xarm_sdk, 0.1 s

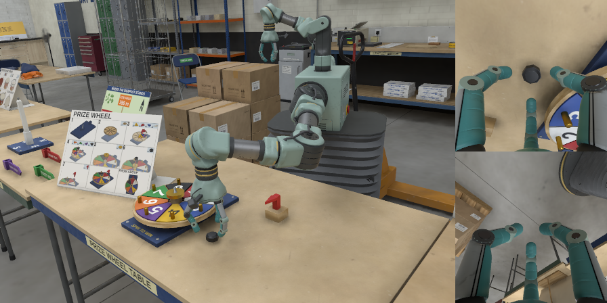R 383 -487 1130, 0 0 -100, 15 99 0, 30, tips 0 -23 147, 20 12 147, -20 12 147. L 190 736 848, 0 -1 -100, 87 50 -1, 66, tips 0 41 146, 35 -21 147, -35 -20 147. Base. Camera -232 1548 1404, 38 -86 -35, -92 -38 -6
right.set_servo_cartesian([383.3, -486.6, 1130.3, 179.8, -0.2, 171.2])
right.set_gripper_position(181)
right.move_thumb(0.0, -23.0, 146.8)
right.move_index(20.1, 11.6, 146.8)
right.move_middle(-20.2, 11.6, 146.8)
left.set_servo_cartesian([190.4, 736.2, 848.0, -179.6, 0.3, 120.1])
left.set_gripper_position(393)
left.move_thumb(0.0, 40.9, 146.4)
left.move_index(35.4, -20.7, 146.8)
left.move_middle(-35.4, -20.1, 146.9)
base.move(0.0, 0.0, 0.0)

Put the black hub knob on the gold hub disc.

right.set_servo_cartesian([383.2, -486.6, 1130.3, 179.7, -0.2, 171.2])
right.set_gripper_position(183)
right.move_thumb(0.0, -22.7, 146.7)
right.move_index(20.1, 11.1, 147.0)
right.move_middle(-20.1, 11.1, 147.0)
left.set_servo_cartesian([190.2, 736.2, 845.4, -179.7, 0.2, 120.0])
left.set_gripper_position(391)
left.move_thumb(0.0, 40.5, 146.4)
left.move_index(35.3, -20.7, 146.9)
left.move_middle(-35.3, -20.1, 147.0)
